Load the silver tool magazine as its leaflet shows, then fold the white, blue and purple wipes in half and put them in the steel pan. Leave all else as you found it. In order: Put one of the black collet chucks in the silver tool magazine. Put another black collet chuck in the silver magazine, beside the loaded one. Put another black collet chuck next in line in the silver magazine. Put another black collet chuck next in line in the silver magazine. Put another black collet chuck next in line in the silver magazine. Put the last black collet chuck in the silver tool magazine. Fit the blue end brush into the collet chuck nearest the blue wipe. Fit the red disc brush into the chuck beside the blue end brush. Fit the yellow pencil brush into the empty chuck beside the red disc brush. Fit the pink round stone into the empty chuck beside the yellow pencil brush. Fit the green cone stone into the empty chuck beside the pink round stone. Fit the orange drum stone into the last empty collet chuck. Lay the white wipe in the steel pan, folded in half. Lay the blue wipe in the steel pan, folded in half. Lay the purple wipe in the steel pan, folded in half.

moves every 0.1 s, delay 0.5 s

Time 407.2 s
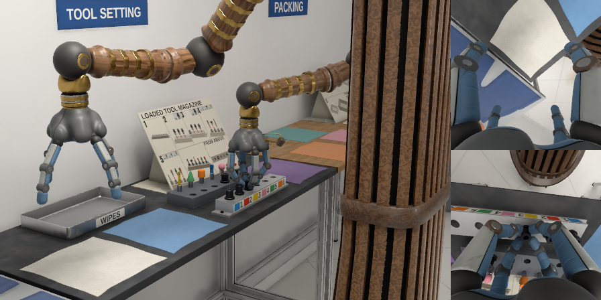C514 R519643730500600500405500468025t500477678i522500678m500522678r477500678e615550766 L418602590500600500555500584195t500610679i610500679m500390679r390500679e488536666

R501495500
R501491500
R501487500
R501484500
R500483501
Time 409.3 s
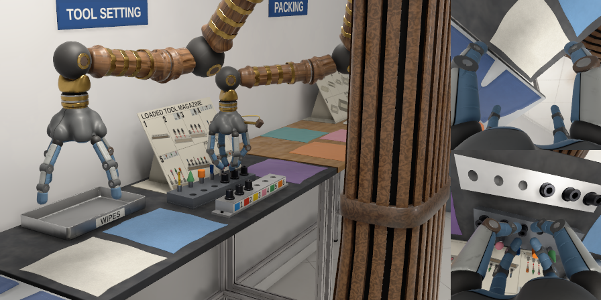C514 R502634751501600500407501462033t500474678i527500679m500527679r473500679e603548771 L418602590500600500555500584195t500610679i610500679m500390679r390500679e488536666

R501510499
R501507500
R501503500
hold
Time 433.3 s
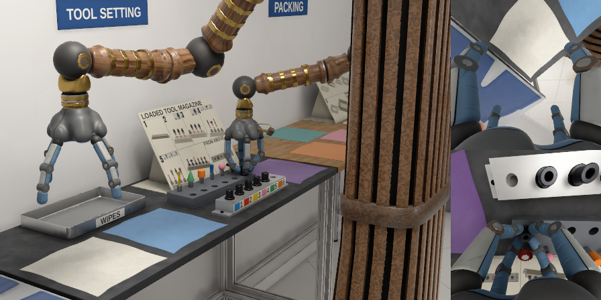C514 R517644776500600500401500485020t500480679i521500679m500520680r480500680e618545774 L418601590500600500555500584195t500610679i610500679m500390679r390500679e488537666

Rt500519489i475500484m500475483
hold
hold
hold
hold
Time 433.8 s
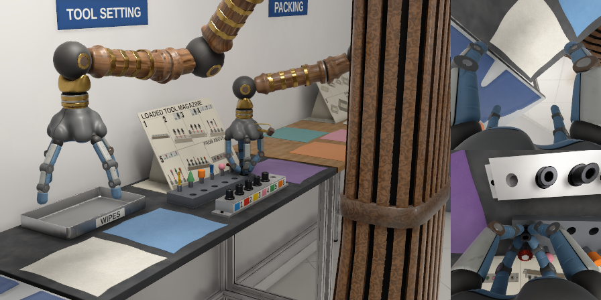C514 R517644775500600500401500485017t500481679i518500678m500518678r482500679e618545774 L418601590500600500555500584195t500610679i610500679m500390679r390500679e488537666

hold
R500498499
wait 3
R501496499
R501493499
R501489499
R500486499
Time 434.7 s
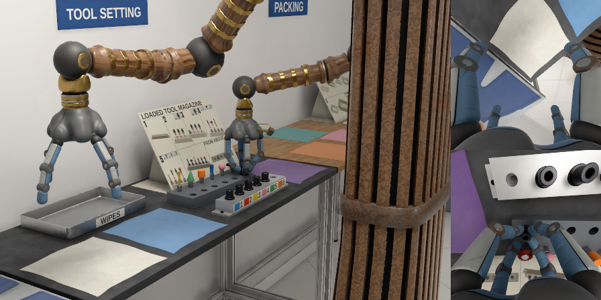C514 R517644776500600500401500485017t500481679i518500678m500518678r482500679e618545774 L418601590500600500555500584195t500610679i610500679m500390679r390500679e488537666

R500484499t500520488i474499483m500473483r529500482
R501482499t500522486i470499480m500470479r533500478
R503481498t500525484i467499477m500466476r536500475
R506481497t500526482i466499475m500465474r537500473
R513487494t500526483
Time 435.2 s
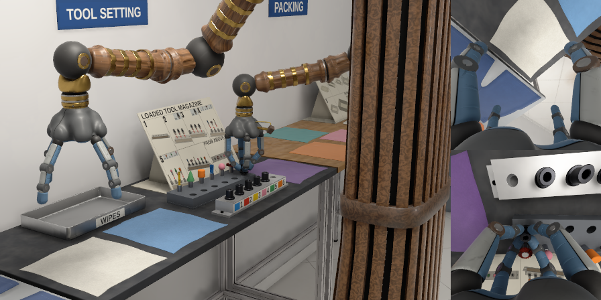C514 R517641775500600500401500485017t500481679i518500678m500518678r482500679e618544775 L418601590500600500555500584195t500610679i610500679m500390679r390500679e488537666

R519494492
R522498491
R522499490
R522499490
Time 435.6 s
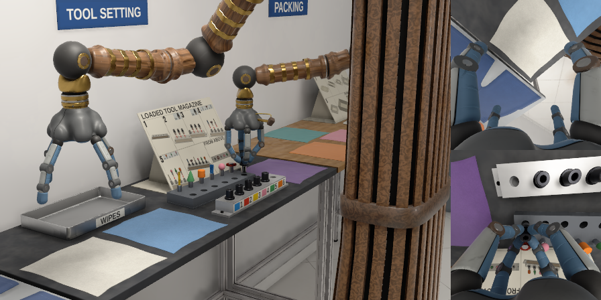C514 R517634775500600501401500485016t500481678i518500678m500518678r482500679e620543776 L418601590500600500555500584195t500610679i610500679m500390679r390500679e488537666

R521499490
R521499491
R520500491
R518500492
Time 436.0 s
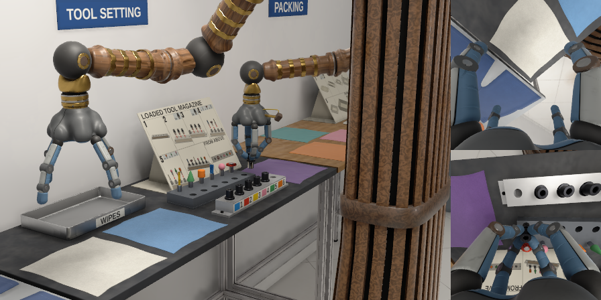C514 R525631772500600501401500485016t500482678i518500678m500518678r482501679e629541776 L418601590500600500555500584195t500610679i610500679m500390679r390500679e488537666

R516500493
R513503494
R509506495m499465474r537498474e503495504
R505506497e498493509
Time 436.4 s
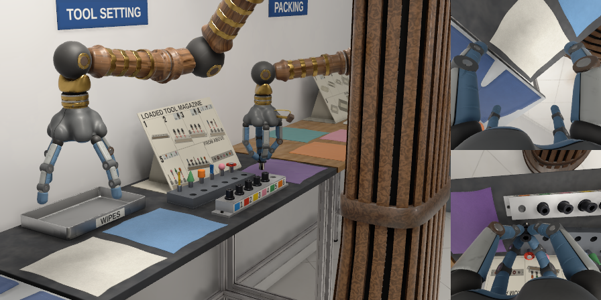C514 R534631768500600501401500485016t500482678i518500678m500518678r482501679e638539775 L418601590500600500555500584195t500610679i610500679m500390679r390500679e488537666

R503505498e495494510
Re496497506
hold
hold
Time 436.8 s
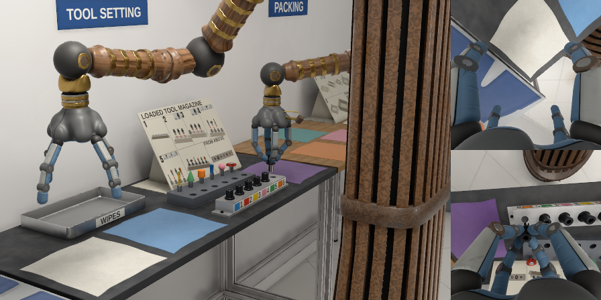C514 R541632765500600501401500485016t500482678i518500678m500518678r482501679e642537776 L418601590500600500555500584195t500610679i610500679m500390679r390500679e488536666

R501499499
hold
hold
R500500500
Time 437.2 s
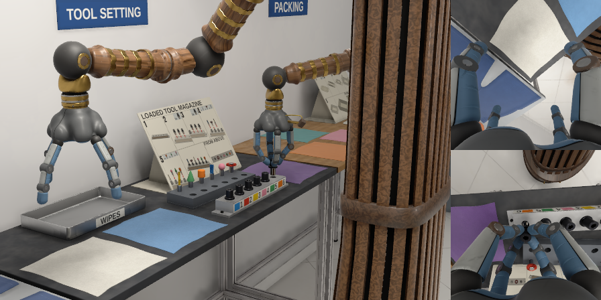C514 R541634764500600500401500485016t500482678i518500678m500518678r482500679e641535778 L418602590500600500555500584195t500610679i610500679m500390679r390500679e488536666

R501502501
R502503501
R502503500
R501504499
R500504499
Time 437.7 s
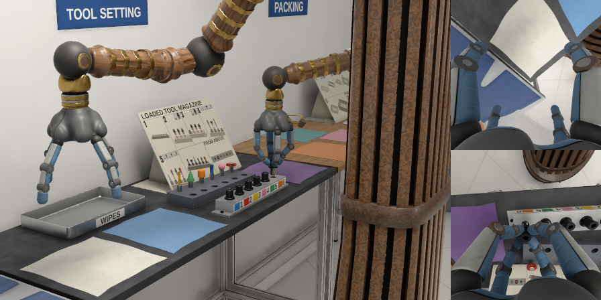C514 R542634764500600500401500485016t500482678i518500678m500518678r482500679e641535778 L418601590500600500555500584195t500610679i610500679m500390679r390500679e488536666

R500504499
R500504499
R501504499
R501504499
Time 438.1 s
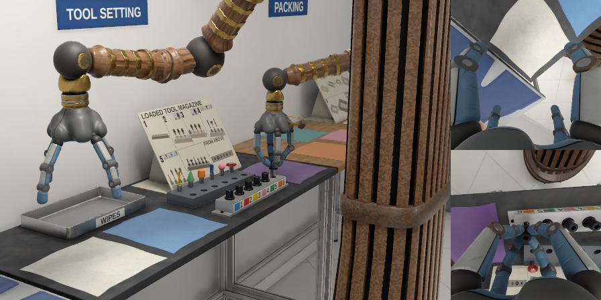C514 R542636765500600500401500485016t500482678i518500678m500518678r482500679e641535778 L418601590500600500555500584195t500610679i610500679m500390679r390500679e488536666

R501504499
R500504498
R500504499
R501504499
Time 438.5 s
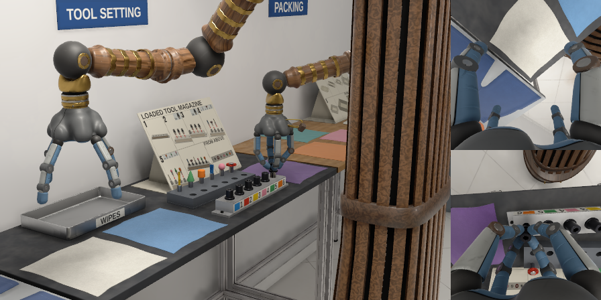C514 R542638765500600500401500485016t500482678i518500678m500518678r482500679e640536778 L418601590500600500555500584195t500610679i610500679m500390679r390500679e488536666

R501504499
R501504499
R501503499
hold
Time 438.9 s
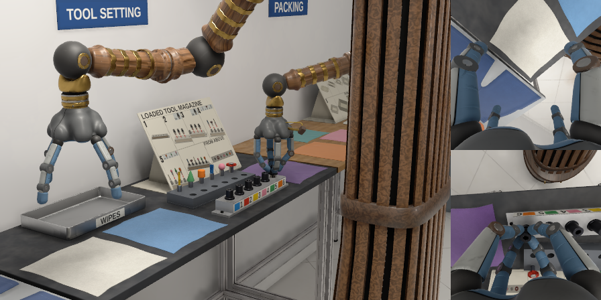C514 R542641765500600500401500485016t500482678i518500678m500518678r482500679e640536777 L418601590500600500555500584195t500610679i610500679m500390679r390500679e488536666

hold
R501499499
hold
hold
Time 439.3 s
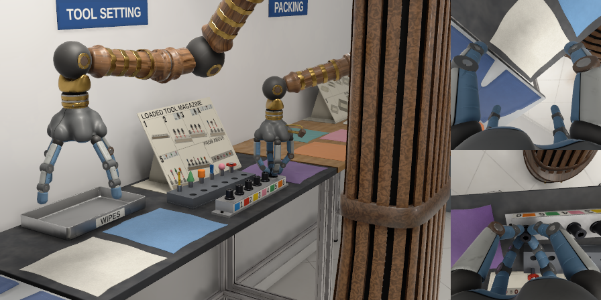C514 R542643765500600500401500485016t500482678i518500678m500518678r482500679e639537777 L418601590500600500555500584195t500610679i610500679m500390679r390500679e488536666

hold
R501499499
hold
hold
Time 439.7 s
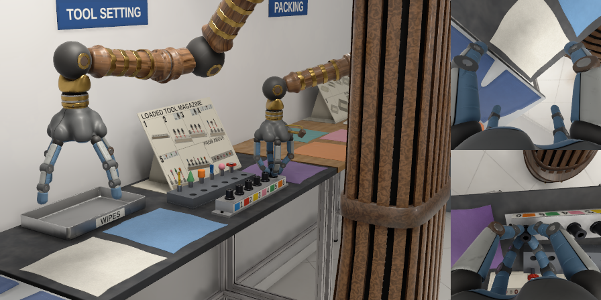C514 R542643765500600500401500485016t500482678i518500678m500518678r482500679e639537777 L418602590500600500555500584195t500610679i610500679m500390679r390500679e488536666

hold
Rt500519488i475499484m499474483r527499483
Rt500506497i492500496m500492496r508500496
Rt500499500i501500500m500501500r499500500
Rt500499500i501500500m500501500r499500500
Rt500498499i501500499m500501499r499500499
Rt500498499i501500499m500501499r498500499
Rt500495500i505500500m500505500r493500500
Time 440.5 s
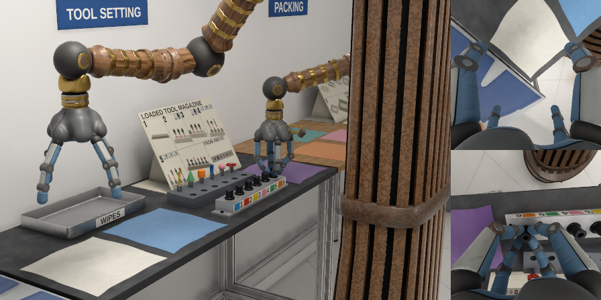C514 R542643765500600500401500485017t500481678i519500678m500518678r482500679e639537777 L418601590500600500555500584195t500610679i610500679m500390679r390500679e488536666

Rt500495500i506500500m500507500
Rt500497501i505500501m500505501
Ri502500501r499500500
hold
hold
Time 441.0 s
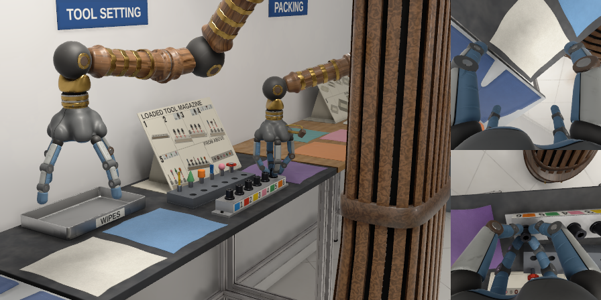C514 R542643765500600500401500485023t500478678i521500678m500521678r479500679e639537777 L418601590500600500555500584195t500610679i610500679m500390679r390500679e488536666

hold
R500498499
R500496499
R501493499
R501490499
R500488499
R500487499
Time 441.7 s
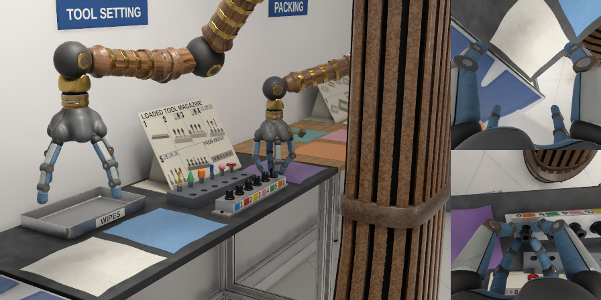C514 R542643765500600500401500485033t500474679i526500679m500527679r474500679e639537777 L418601590500600500555500584195t500610679i610500679m500390679r390500679e488536666

R500485499
R500483500
R499482500
R496482499
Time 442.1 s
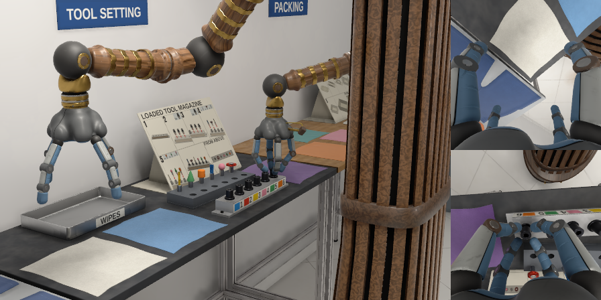C514 R542640765500600500401500485033t500474679i526500679m500527679r474500679e640536777 L418601590500600500555500584195t500610679i610500679m500390679r390500679e488536666

R490486497
R484491497
R479496497
R477498497
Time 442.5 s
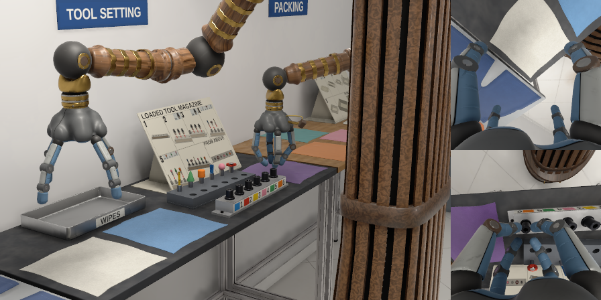C514 R542634765500600500401500485032t500474679i526500679m500527679r474500679e641534779 L418601590500600500555500584195t500610679i610500679m500390679r390500679e488536666

R477499497
R477499497500499500500e477510496
R476499497
R475499497
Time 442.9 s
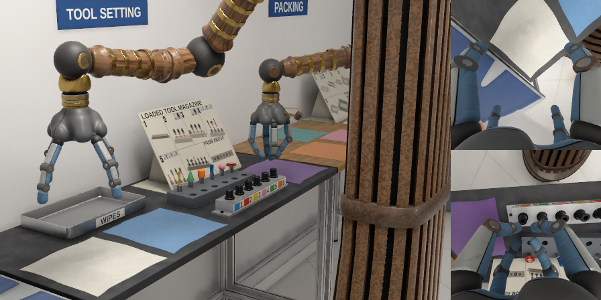C514 R536628765500600500401500485032t500474679i526500679m500527679r474500679e636535780 L418601590500600500555500584195t500610679i610500679m500390679r390500679e488536666

R475499496
R475500497501499501500
R475500497
R475499497
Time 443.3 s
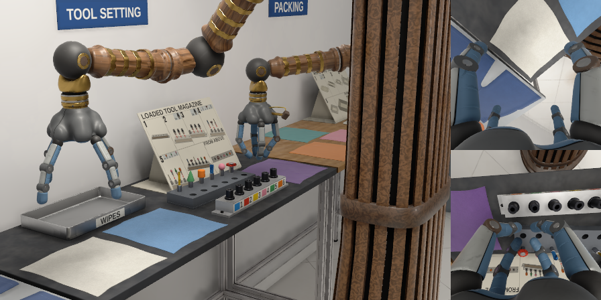C514 R527628764501600500401501484032t500474679i526500679m500527679r474500679e628538780 L418601590500600500555500584195t500610679i610500679m500390679r390500679e488536666

R475499497
R475499496500499501500
R476499497
R477499498
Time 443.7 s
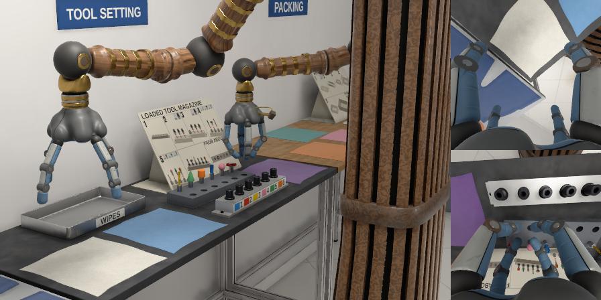C514 R514628763501600500401501483032t500474679i526500679m500527679r474500679e614542778 L418601590500600500555500584195t500610679i610500679m500390679r390500679e488536666

R477499498
R478500497
R482506497
R486511498
